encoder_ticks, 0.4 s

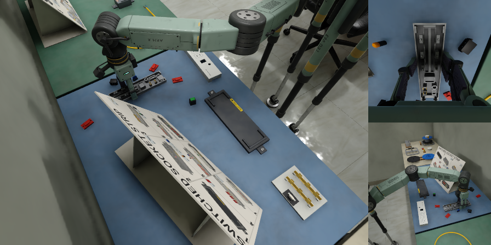R joints -39 101 94 63 78 91 -37, 867 84 19, 0 0 -100, 23 -97 0, 55. Torso joints 583. Base. Camera 825 627 632, -14 -49 -86, -95 31 -2
1604,3200,3120,2764,2938,3088,1626,55,583,0,0,2048

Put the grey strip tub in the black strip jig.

1605,3225,3106,2751,2922,3115,1633,44,583,0,0,2048
